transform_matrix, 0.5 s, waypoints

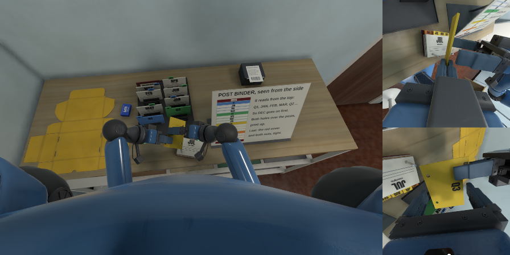R 366 47 177, 27 73 -62, -12 67 73, 94. L 334 95 178, 12 -67 -73, -27 -73 63, 7. Base. Head 0 66. Camera 90 0 855, 41 0 -91, 0 -100 0
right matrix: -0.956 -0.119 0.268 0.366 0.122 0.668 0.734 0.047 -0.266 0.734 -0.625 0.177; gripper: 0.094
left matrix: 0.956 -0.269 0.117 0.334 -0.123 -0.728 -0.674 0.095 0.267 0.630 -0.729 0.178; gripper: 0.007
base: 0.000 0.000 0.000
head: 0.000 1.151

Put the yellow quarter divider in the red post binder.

right matrix: -0.958 -0.110 0.263 0.369 0.122 0.677 0.726 0.057 -0.258 0.728 -0.635 0.167
left matrix: 0.955 -0.273 0.115 0.334 -0.126 -0.727 -0.675 0.095 0.268 0.630 -0.729 0.178; gripper: 0.000
